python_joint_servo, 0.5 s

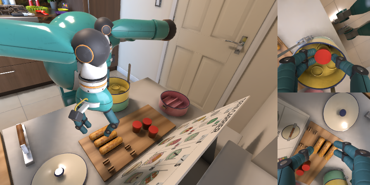R joints 130 63 -88 79 -73 92 7, 597 -206 945, 0 -1 -100, -81 -59 0, 45, tips 0 -32 145, 12 31 147, -12 31 146. L joints 130 38 -72 116 -74 90 -106, 348 -36 918, 0 0 -100, -85 53 0, 32, tips 0 24 145, 12 -25 146, -12 -24 146. Torso joints 356. Camera 862 -325 1283, -58 58 -57, 64 76 12
right.servo_j([2.274, 1.101, -1.533, 1.374, -1.270, 1.611, 0.122])
right.gripper.move(0.045)
right.move_thumb(0.000, -0.032, 0.145)
right.move_index(0.012, 0.031, 0.147)
right.move_middle(-0.012, 0.031, 0.146)
left.servo_j([2.265, 0.669, -1.257, 2.018, -1.296, 1.572, -1.845])
left.gripper.move(0.032)
left.move_thumb(0.000, 0.024, 0.145)
left.move_index(0.012, -0.025, 0.146)
left.move_middle(-0.012, -0.024, 0.146)
torso.move(0.356)

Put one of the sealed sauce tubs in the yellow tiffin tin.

right.gripper.move(0.046)
right.move_index(0.012, 0.030, 0.147)
left.servo_j([2.241, 0.663, -1.274, 2.032, -1.329, 1.555, -1.838])
left.gripper.move(0.017)
left.move_thumb(0.000, 0.018, 0.144)
left.move_index(0.012, -0.019, 0.145)
left.move_middle(-0.012, -0.019, 0.145)
